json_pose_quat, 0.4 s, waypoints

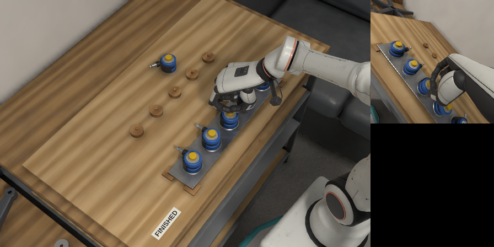R 487 -40 78, 1 1 -100, 88 47 1, 0, tips 23 60 151, 29 74 154, 9 62 92, -14 60 82, -31 58 74. Base. Camera 5 650 1190, 40 -41 -82, -72 -69 -1
{"arm": {"position": [0.487, -0.040, 0.078], "rotation": [0.002, 0.513, 0.858, 0.005], "gripper": 0.000, "thumb": [0.023, 0.060, 0.151], "index": [0.029, 0.074, 0.154], "middle": [0.009, 0.062, 0.092], "ring": [-0.014, 0.060, 0.082], "little": [-0.031, 0.058, 0.074]}, "base": [0.000, 0.000, 0.000]}

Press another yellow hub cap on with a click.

{"arm": {"position": [0.489, -0.067, 0.097], "rotation": [0.001, 0.531, 0.847, 0.002], "thumb": [0.025, 0.064, 0.150], "index": [0.028, 0.068, 0.152], "middle": [0.009, 0.062, 0.103], "ring": [-0.014, 0.057, 0.091], "little": [-0.029, 0.056, 0.083]}}
